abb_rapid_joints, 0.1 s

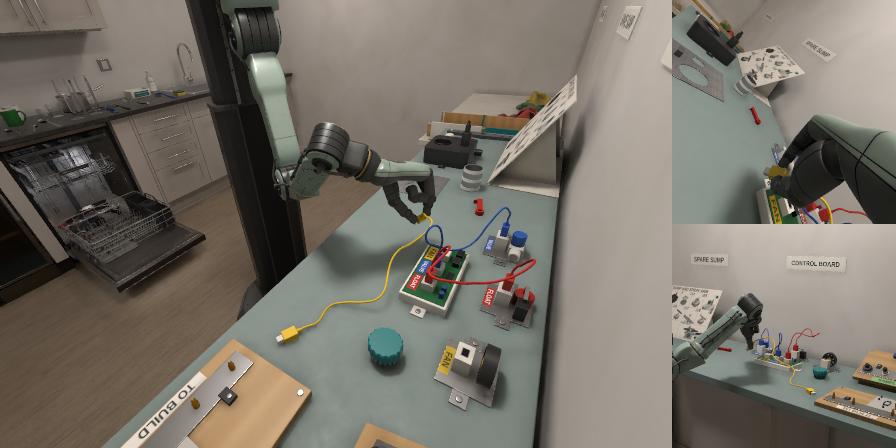R joints 8 19 111 54 -97 -63, 614 115 93, 32 25 -91, 22 92 33, 5, tips 21 40 148, 21 73 149, 8 54 75, -13 52 67. Torso joints 612. Base. Camera 1008 -336 459, -72 42 -56, 54 84 -6
MoveAbsJ [7.7,19.3,111.1,53.5,-97.3,-62.7], vmax, fine, tool0;
g_MoveTo 4.6;
Set_thumb [21.0,39.8,148.1];
Set_index [21.1,73.0,149.4];
Set_middle [8.5,54.0,75.3];
Set_ring [-13.5,52.0,67.0];
Set_torso [611.5];
Set_base [0.0,0.0,0.0];

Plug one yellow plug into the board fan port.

MoveAbsJ [7.9,20.6,109.6,54.6,-97.4,-72.0], vmax, fine, tool0;
g_MoveTo 0.0;
Set_thumb [22.0,47.8,146.1];
Set_index [22.1,64.0,147.4];
Set_middle [8.5,54.1,75.2];
Set_ring [-13.4,52.0,66.9];
